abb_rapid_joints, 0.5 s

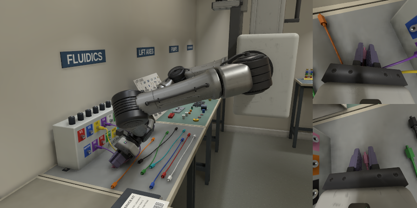R joints 78 10 -121 68 69 -106 -22, 553 -199 23, -4 -82 -57, -100 5 0, 20. L joints 76 25 -118 94 38 -103 -35, 534 228 22, 40 71 -57, 87 -49 1, 13. Torso joints 402. Base. Camera 52 976 494, 35 -90 -25, -93 -36 -2
T_ROB_R: MoveAbsJ [78.3,10.2,-121.4,68.2,69.0,-105.9,-22.3], vmax, fine, tool0;
T_ROB_R: g_MoveTo 20.0;
T_ROB_L: MoveAbsJ [75.9,24.5,-117.8,94.2,38.5,-102.8,-34.9], vmax, fine, tool0;
T_ROB_L: g_MoveTo 13.1;
Set_torso [402.3];
Set_base [0.0,0.0,0.0];

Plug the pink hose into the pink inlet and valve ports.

T_ROB_R: MoveAbsJ [78.0,10.0,-121.4,67.9,68.9,-105.8,-22.1], vmax, fine, tool0;
T_ROB_R: g_MoveTo 18.8;
T_ROB_L: MoveAbsJ [75.7,24.7,-118.0,94.2,38.4,-102.7,-34.9], vmax, fine, tool0;
T_ROB_L: g_MoveTo 7.1;
Set_base [0.0,-0.2,0.0];
